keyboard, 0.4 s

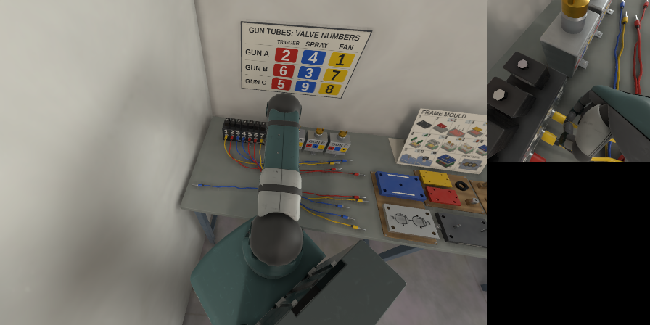R 122 912 754, -53 73 43, 76 64 -15, 0, tips 17 39 105, 19 55 108, 7 45 63. Base. Head -37 55. Camera 953, 0 82 57, 100 0 0

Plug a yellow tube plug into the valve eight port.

> d5 r8 s4 z15 thumb -2 -22 9 index -4 24 7 middle 0 -1 5
